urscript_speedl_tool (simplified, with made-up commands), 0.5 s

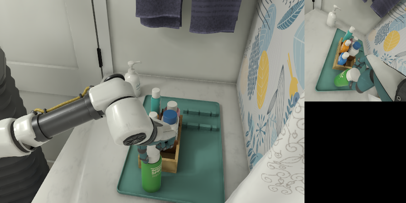R 1 522 442, 0 100 0, 53 0 85, 37, tips 15 20 124, 24 72 125, 6 72 125, -10 40 63, -21 39 57. Base. Camera 674, 0 62 78, 100 -1 0

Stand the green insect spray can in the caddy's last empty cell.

speedl(in_tool([0.001, 0.000, -0.018, 0.00, 0.00, 0.00]), a=5)
rq_move(195)
set_thumb([0.000, 0.000, 0.000])
set_index([0.000, 0.000, 0.000])
set_middle([0.000, 0.000, 0.000])
set_ring([0.000, 0.000, -0.008])
set_little([0.000, 0.002, -0.007])
set_base([0.000, 0.000, 0.000])
